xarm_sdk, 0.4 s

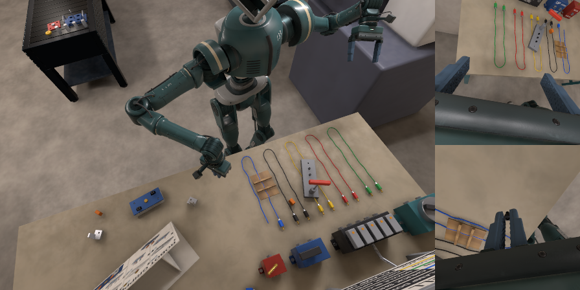R 355 -401 140, 1 1 -100, -91 -41 -2, 9. L 343 339 321, 58 -45 -68, -42 -88 23, 110. Base. Camera 700 -551 1025, -45 22 -87, 55 83 -7
right.set_servo_cartesian([354.8, -401.3, 139.6, -179.1, 0.0, -66.0])
right.set_gripper_position(68)
left.set_servo_cartesian([343.1, 339.1, 321.3, 161.4, -44.5, -12.3])
left.set_gripper_position(850)
base.move(0.0, 0.0, 0.0)

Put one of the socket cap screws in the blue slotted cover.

right.set_servo_cartesian([316.2, -501.8, 136.1, -179.6, -0.1, -65.5])
right.set_gripper_position(1)
left.set_servo_cartesian([343.1, 339.1, 321.2, 161.5, -44.4, -12.3])
